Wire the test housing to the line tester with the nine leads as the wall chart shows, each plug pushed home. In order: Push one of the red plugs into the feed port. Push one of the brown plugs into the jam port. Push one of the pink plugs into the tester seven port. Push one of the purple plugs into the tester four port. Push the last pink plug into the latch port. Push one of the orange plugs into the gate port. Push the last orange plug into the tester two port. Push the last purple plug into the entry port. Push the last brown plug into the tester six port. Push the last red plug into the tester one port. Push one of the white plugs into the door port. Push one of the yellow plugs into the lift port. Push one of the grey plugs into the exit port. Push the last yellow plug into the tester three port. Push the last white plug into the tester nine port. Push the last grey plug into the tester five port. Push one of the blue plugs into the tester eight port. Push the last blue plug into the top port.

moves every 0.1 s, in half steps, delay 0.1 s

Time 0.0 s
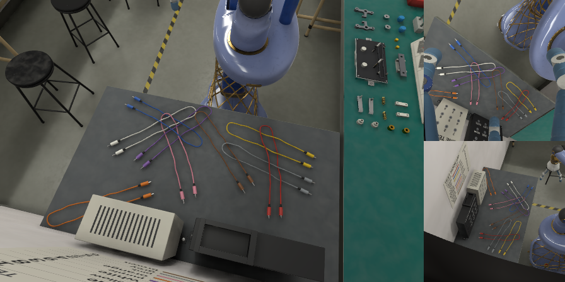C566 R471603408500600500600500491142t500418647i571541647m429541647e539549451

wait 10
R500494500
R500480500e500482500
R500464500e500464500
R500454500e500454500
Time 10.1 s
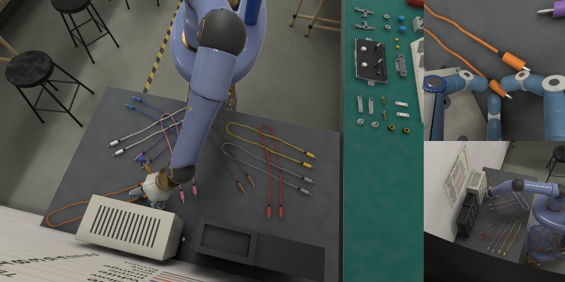C566 R449699289445583489581556517019t500482633i515509633m485508633e507588346

R500510500
R500500500m500501500
R497498500
hold
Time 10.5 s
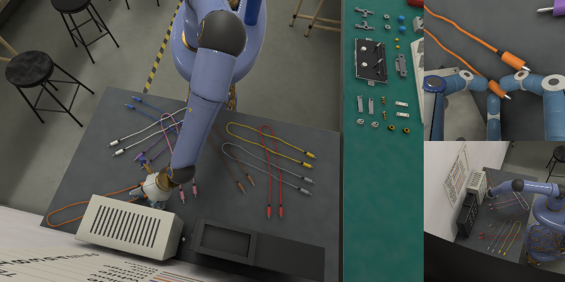C566 R449700289445583489581556517019t500482633i515508632m485508632e507588346

hold
R500500500
hold
Rt500505500i496498500m504498500
R500502500
Rt500505500i496498500m504498500
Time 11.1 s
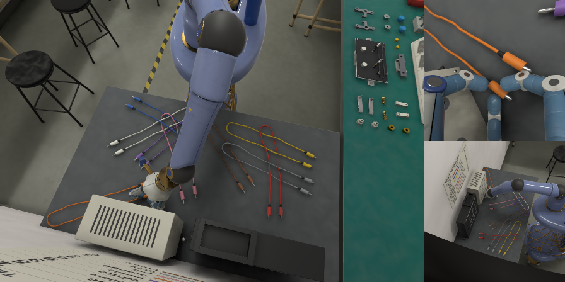C566 R449699289445583489581556517018t500483633i515508633m485508633e507588346

R500502500t500504500i496498500m504498500
Rt500501499i498499499m502499499
R500504500t500503497i495497496m505497496
Rt500506494i492496493m508496493
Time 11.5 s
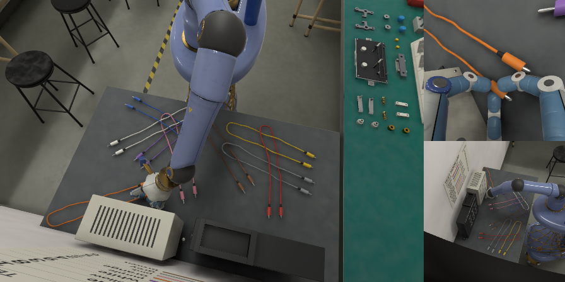C566 R449700289445583489581556517011t500487634i512506633m488507633e507588346

Rm509496494
R498500501
R498498501
R500494500t500506496
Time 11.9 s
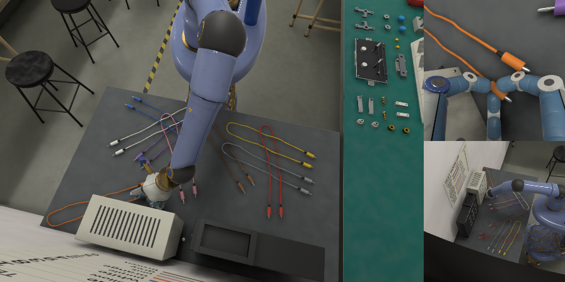C566 R449700289445583488581556517010t500487632i512505632m488506632e507588346

R500492500
R500494500
hold
R500498500
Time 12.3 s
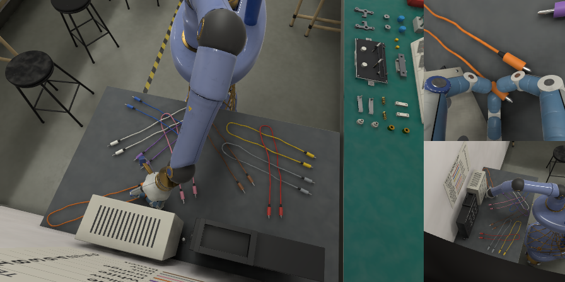C566 R449699289445583489581556517010t500487632i512505632m488507632e507588346

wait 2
Ri491498495m508495494
R503500500500502500500t500507495i488497493m511493492
R508498501502506499500t500508495i488496492m511493491
R518496504502512499500
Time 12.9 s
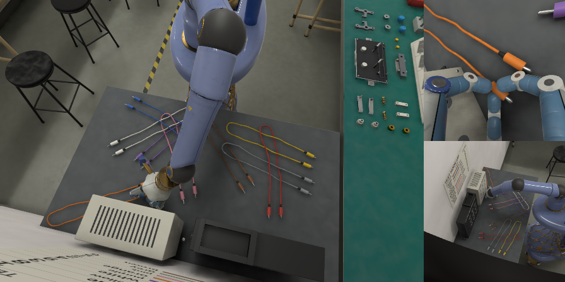C566 R449698289445583489581556516010t500487632i512505632m488506632e507588346

R528496507500520497500m512493491
R534498510500526497500i488496492
R537498510500530497500
R537500510500530497500
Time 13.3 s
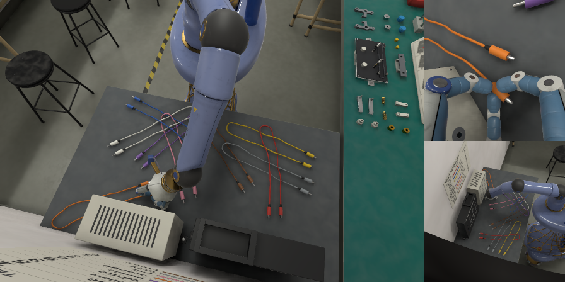C566 R454698290445584497584555505009t500489631i511505632m488506632e508588347

R533504508502526499500
R529506506502522499500
R522508506500516497500
R512506503500510497500
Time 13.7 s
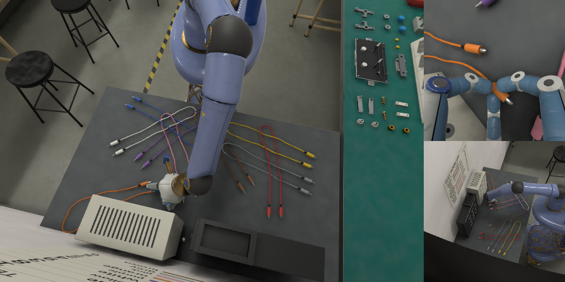C566 R463699293447585508584553487009t500489631i511506632m488506632e511591346

hold
hold
hold
Rt500504498i493498496m507496496
Rt500501500i499500500m501500500
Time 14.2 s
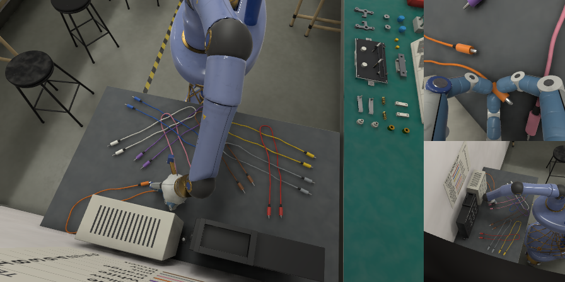C566 R464699293448585510584553485009t500489631i511506632m488506632e511592345

Rt500499500i501500500m499500500
Rt500498500i502501500m499501500
Rt500497500m498501500
Rt500496500i502502500m497502500
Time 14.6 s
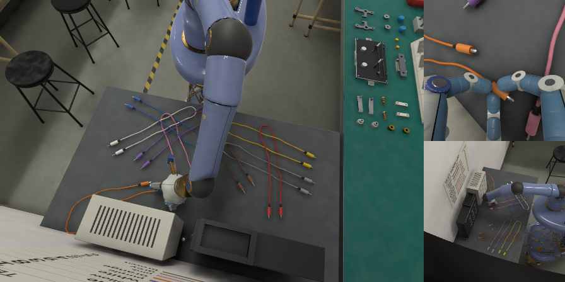C566 R464699293448585510584553485012t500487632i513506632m487506633e510592345

R501500502t500492500i506504500m494504500
hold
Rt500495501i504503500
hold
